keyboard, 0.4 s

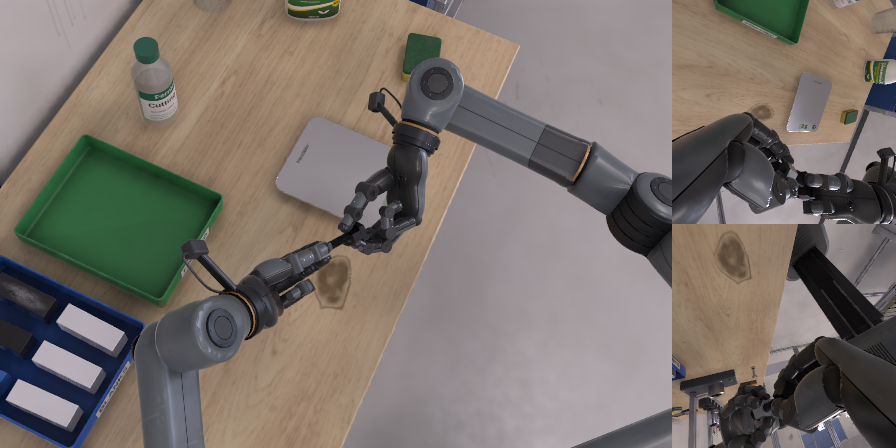R 95 957 464, -75 2 -66, 46 72 -51, 7, tips 17 37 123, 25 61 124, 6 61 124, -14 43 57. L 51 954 429, 83 0 55, 17 -95 -25, 12, tips 17 -33 123, 25 -63 124, 6 -61 124, -14 -43 56. Camera 1223, 7 89 44, 100 -8 0

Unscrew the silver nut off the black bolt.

R> a1 r3 i41 j26 x7 L> a1 k14 l9 x12
